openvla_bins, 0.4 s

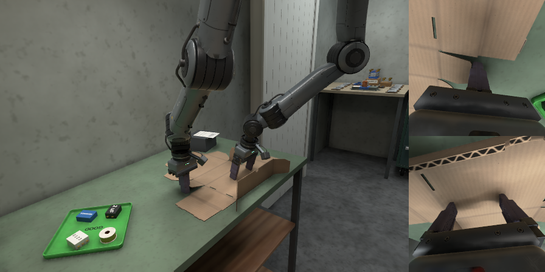R 148 140 1001, -13 86 50, -71 27 -65, 93. L -69 191 903, 6 94 33, -70 27 -66, 0. Base. Camera 483, -6 -94 -32

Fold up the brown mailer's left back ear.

128 128 128 128 128 128 254 133 109 128 128 128 128 3 128 128 128
